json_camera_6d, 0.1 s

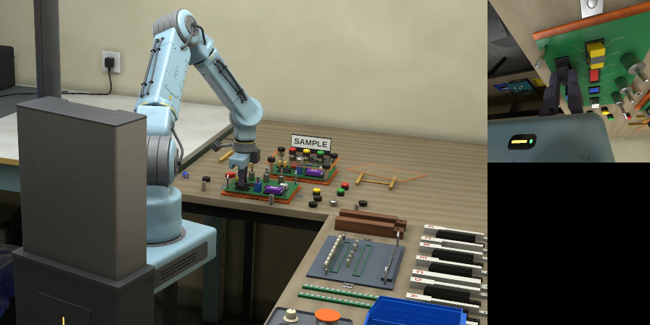R -2 50 2315, -4 95 30, 30 -27 91, 13. Base. Camera 775, 4 -95 -30
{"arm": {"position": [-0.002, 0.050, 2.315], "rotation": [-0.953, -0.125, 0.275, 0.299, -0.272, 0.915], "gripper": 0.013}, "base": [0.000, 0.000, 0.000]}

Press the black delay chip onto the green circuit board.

{"arm": {"position": [-0.003, 0.054, 2.317], "rotation": [-0.954, -0.127, 0.272, 0.297, -0.273, 0.915], "gripper": 0.000}, "base": [0.000, 0.000, 0.000]}
